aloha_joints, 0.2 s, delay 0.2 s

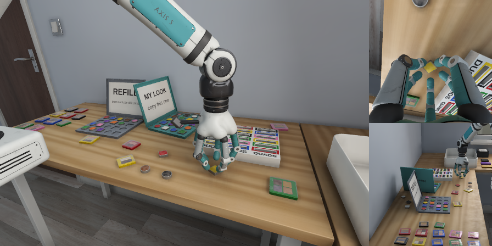R joints 62 35 96 0 49 -28, 325 -500 33, 0 0 -100, 82 -57 0, 39, tips 0 -27 147, 26 -8 147, 17 22 147, -16 23 147, -26 -8 147. Torso joints 531. Base. Camera -115 -586 333, 86 33 -38, 34 -94 -4
[1.086, 0.617, 1.676, 0.006, 0.850, -0.482, 0.25, 0.000, -0.027, 0.147, 0.026, -0.008, 0.147, 0.017, 0.022, 0.147, -0.016, 0.023, 0.147, -0.026, -0.008, 0.147, 0.531, 0.000, 0.000, 0.000]

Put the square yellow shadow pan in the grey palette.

[1.087, 0.634, 1.664, -0.006, 0.840, -0.469, 0.25, 0.000, -0.028, 0.147, 0.026, -0.008, 0.147, 0.017, 0.022, 0.147, -0.017, 0.023, 0.147, -0.027, -0.008, 0.147, 0.531, 0.000, 0.000, 0.000]
